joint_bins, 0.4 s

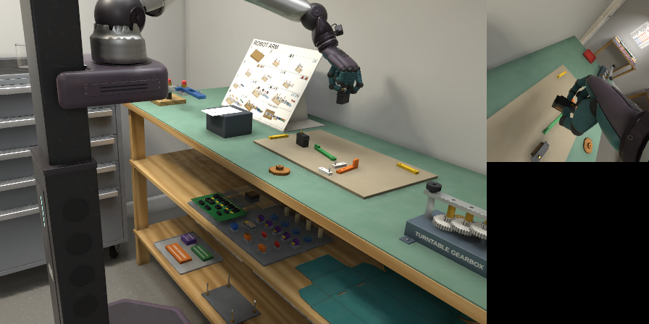R joints -27 69 -63 78 32 42 52, 650 -168 1029, 0 1 -100, 27 -96 -1, 7, tips 18 31 106, 19 62 108, 7 45 63, -10 42 56, -22 42 51. Torso joints 817. Base. Camera -302 -1082 1301, 52 78 -36, 84 -55 4

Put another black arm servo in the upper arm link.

81 113 129 164 129 107 118 0 128 128 128 128 128 128 128 128 128 128 128 128 128 128 128 128 128 128 128
